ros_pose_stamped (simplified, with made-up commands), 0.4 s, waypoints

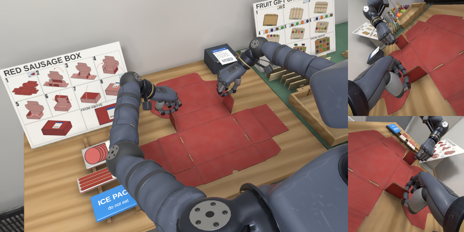R 650 -124 57, 0 11 -99, -2 99 11, 0, tips 17 37 106, 20 51 108, 7 43 71, -10 40 63, -21 39 58. L 644 111 56, 0 -10 -99, -2 99 -10, 0, tips 18 -38 106, 19 -52 107, 7 -43 71, -10 -40 64, -21 -39 57. Base. Camera -54 317 832, 65 -20 -74, -34 -94 -4
right_pose: {position: {x: 0.6501, y: -0.1243, z: 0.0566}, orientation: {x: 0.011, y: -0.999, z: -0.054, w: 0.001}}
right_gripper: {position: 0.0000}
right_thumb: {thumb_x: 0.0174, thumb_y: 0.0374, thumb_z: 0.1058}
right_index: {index_x: 0.0197, index_y: 0.0512, index_z: 0.1077}
right_middle: {middle_x: 0.0065, middle_y: 0.0432, middle_z: 0.0712}
right_ring: {ring_x: -0.0097, ring_y: 0.0403, ring_z: 0.0634}
right_little: {little_x: -0.0212, little_y: 0.0392, little_z: 0.0575}
left_pose: {position: {x: 0.6444, y: 0.1110, z: 0.0562}, orientation: {x: -0.010, y: 0.999, z: -0.052, w: 0.000}}
left_gripper: {position: 0.0000}
left_thumb: {thumb_x: 0.0177, thumb_y: -0.0376, thumb_z: 0.1059}
left_index: {index_x: 0.0192, index_y: -0.0516, index_z: 0.1074}
left_middle: {middle_x: 0.0066, middle_y: -0.0433, middle_z: 0.0714}
left_ring: {ring_x: -0.0097, ring_y: -0.0402, ring_z: 0.0639}
left_little: {little_x: -0.0210, little_y: -0.0393, little_z: 0.0574}
base: {forward: 0.0000, left: 0.0000, turn_left: 0.000}

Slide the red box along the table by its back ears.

right_pose: {position: {x: 0.6211, y: -0.1316, z: 0.0566}, orientation: {x: 0.006, y: -0.999, z: -0.053, w: 0.001}}
right_thumb: {thumb_x: 0.0199, thumb_y: 0.0554, thumb_z: 0.0948}
right_index: {index_x: 0.0237, index_y: 0.0332, index_z: 0.0947}
right_middle: {middle_x: 0.0063, middle_y: 0.0433, middle_z: 0.0663}
right_ring: {ring_x: -0.0096, ring_y: 0.0403, ring_z: 0.0586}
right_little: {little_x: -0.0202, little_y: 0.0402, little_z: 0.0545}
left_pose: {position: {x: 0.6178, y: 0.1042, z: 0.0567}, orientation: {x: -0.005, y: 0.999, z: -0.053, w: 0.000}}
left_thumb: {thumb_x: 0.0197, thumb_y: -0.0556, thumb_z: 0.0939}
left_index: {index_x: 0.0232, index_y: -0.0336, index_z: 0.0944}
left_middle: {middle_x: 0.0066, middle_y: -0.0433, middle_z: 0.0667}
left_ring: {ring_x: -0.0096, ring_y: -0.0401, ring_z: 0.0593}
left_little: {little_x: -0.0206, little_y: -0.0393, little_z: 0.0540}
base: {forward: 0.0002, left: 0.0000, turn_left: 0.000}
